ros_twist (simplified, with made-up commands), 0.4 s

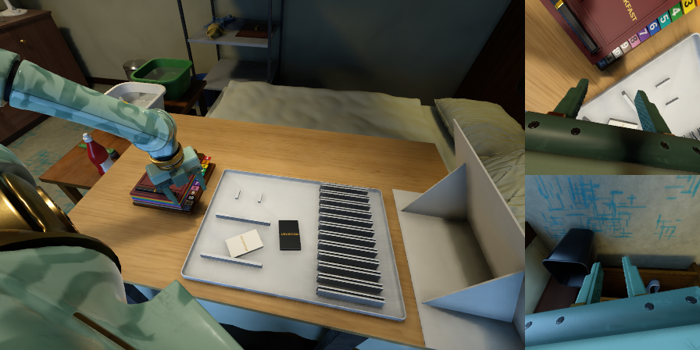R 23 -442 456, 10 -41 -91, 79 59 -18, 30. L 328 455 876, 11 -4 -99, 93 -33 12, 68. Base. Head 39 46. Camera 134 51 1360, 54 44 -72, 63 -78 0

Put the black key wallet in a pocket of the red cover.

right_twist: {linear: {x: 0.000, y: 0.000, z: 0.000}, angular: {x: 0.00, y: 0.00, z: 0.00}}
right_gripper: {position: 0.030}
left_twist: {linear: {x: 0.086, y: -0.199, z: -0.031}, angular: {x: 0.05, y: 0.08, z: -1.67}}
left_gripper: {position: 0.100}
cmd_vel: {linear: {x: 0.000, y: 0.000}, angular: {z: 0.000}}
head: {pan: 0.00, tilt: 0.00}
